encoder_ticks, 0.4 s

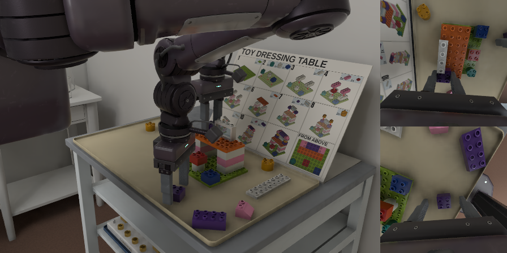R joints 95 27 -116 119 -67 -7 62, 347 -80 26, 0 0 -100, -88 -47 0, 74. L joints 103 6 -115 72 -71 19 65, 546 24 100, 0 1 -100, -100 2 0, 31. Torso joints 685. Base. Camera -60 -610 422, 60 72 -35, 77 -64 0
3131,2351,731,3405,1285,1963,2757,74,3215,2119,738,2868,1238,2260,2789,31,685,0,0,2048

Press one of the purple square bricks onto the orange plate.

3132,2352,731,3404,1285,1964,2755,74,3206,2117,735,2862,1244,2256,2786,0,685,0,0,2048
